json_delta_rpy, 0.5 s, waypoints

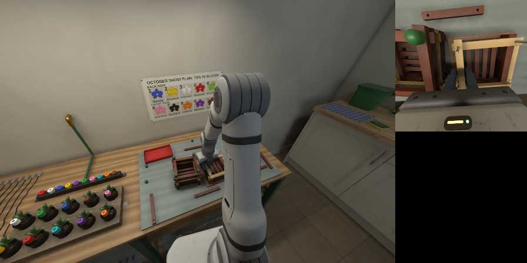R 464 -27 86, 0 0 -100, 15 -99 0, 22. Camera 8 131 726, 77 -17 -62, -22 -98 0

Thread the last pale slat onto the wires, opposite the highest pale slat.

{"arm": {"position": {"x": 3.9, "y": -57.1, "z": 22.9}, "rotation": {"roll": 0.0, "pitch": -0.1, "yaw": 0.3}}}
